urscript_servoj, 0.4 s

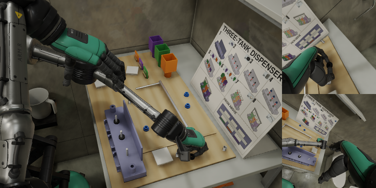R joints 118 44 -56 122 91 -115 75, 367 -110 380, 0 0 -100, 100 0 0, 96, tips 15 -12 123, 21 106 124, 4 106 125, -13 107 122, -28 104 102. L joints 85 -13 -88 39 44 -68 72, 648 -110 9, 0 0 -100, -98 -18 0, 7, tips 18 -31 106, 18 -62 108, 7 -44 65, -10 -41 58, -21 -40 53. Torso joints 232. Base. Camera 413 -546 729, 10 73 -68, 99 -14 0
servoj([2.0522, 0.7609, -0.9836, 2.1284, 1.5801, -2.0016, 1.3061]) # right
rq_move(0) # right
set_thumb([0.015, -0.012, 0.123]) # right
set_index([0.021, 0.106, 0.124]) # right
set_middle([0.004, 0.106, 0.125]) # right
set_ring([-0.013, 0.107, 0.122]) # right
set_little([-0.028, 0.104, 0.102]) # right
servoj([1.4858, -0.2270, -1.5412, 0.6777, 0.7593, -1.1876, 1.2489]) # left
rq_move(236) # left
set_thumb([0.018, -0.031, 0.106]) # left
set_index([0.018, -0.062, 0.108]) # left
set_middle([0.007, -0.044, 0.065]) # left
set_ring([-0.010, -0.041, 0.058]) # left
set_little([-0.021, -0.040, 0.053]) # left
set_torso([0.232])
set_base([0.000, 0.000, 0.0000])

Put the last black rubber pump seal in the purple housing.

servoj([2.0514, 0.7621, -0.9834, 2.1287, 1.5799, -2.0009, 1.3053]) # right
servoj([1.5460, -0.1720, -1.4895, 0.8553, 0.7212, -1.3395, 1.4490]) # left
rq_move(255) # left
set_thumb([0.018, -0.033, 0.105]) # left
set_index([0.019, -0.057, 0.106]) # left
set_ring([-0.010, -0.042, 0.057]) # left
set_base([0.000, 0.000, 0.0002])
